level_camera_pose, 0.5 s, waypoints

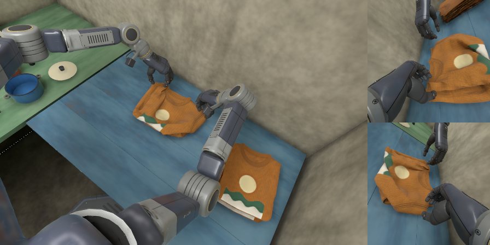R 152 675 480, -1 100 -1, -52 0 86, 27, tips 15 26 124, 21 68 125, 4 67 125, -12 68 121, -28 71 110. L -34 674 619, 0 100 -1, -99 0 11, 38, tips 15 -20 125, 21 -73 126, 4 -73 125, -13 -74 121, -27 -75 109. Base. Camera 1531, 9 84 53, 99 -11 0
R538669370499600499448500586027t500500500i500500500m500500500r500500500l500500500 L491669405500600499401500511038t500500500i500500500m500500500r500500500l500500500 B500500500

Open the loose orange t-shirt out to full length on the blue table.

R541673371500600500443500582026r500501500l500501500 L493672406500600500401500516038
